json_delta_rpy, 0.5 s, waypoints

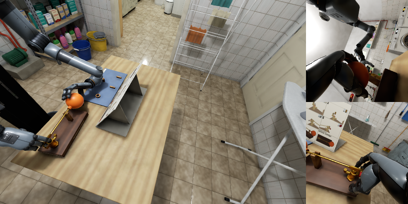R 502 -2 891, -9 25 -96, 95 30 -1, 32, tips 17 13 124, 26 79 125, 6 44 75, -13 40 67. L 408 223 883, 58 -76 -30, 29 53 -79, 88, tips 16 5 124, 28 -97 125, 6 -102 125, -17 -97 121. Base. Camera 978 66 1510, -27 56 -78, 81 57 13

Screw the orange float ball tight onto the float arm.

{"right": {"position": {"x": -0.1, "y": 0.0, "z": 0.2}, "thumb": {"thumb_x": 0.3, "thumb_y": -0.4, "thumb_z": 0.0}, "index": {"index_x": 0.0, "index_y": -0.8, "index_z": -0.1}, "middle": {"middle_x": 0.0, "middle_y": 0.6, "middle_z": -0.6}, "ring": {"ring_x": -0.3, "ring_y": 0.6, "ring_z": -0.7}}, "left": {"position": {"x": -0.1, "y": -0.1, "z": 0.1}, "grip": 1.00, "thumb": {"thumb_x": 0.5, "thumb_y": 7.9, "thumb_z": -2.1}, "index": {"index_x": 0.8, "index_y": -8.3, "index_z": -1.4}, "middle": {"middle_x": 0.0, "middle_y": -5.5, "middle_z": 0.0}, "ring": {"ring_x": -0.7, "ring_y": -10.8, "ring_z": 0.2}}, "base": {"forward": -0.1, "left": 0.1, "turn_left": 0.0}}
